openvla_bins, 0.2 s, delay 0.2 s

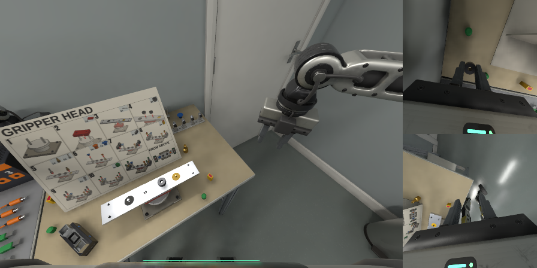R 200 21 391, 0 66 75, 91 32 -28, 42. L -582 67 549, 14 58 80, 52 64 -56, 24. Base. Head 0 49. Camera 1360, 0 -66 -75

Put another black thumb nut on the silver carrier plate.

128 128 128 128 128 128 98 126 117 110 128 128 128 0 128 128 128 128 128
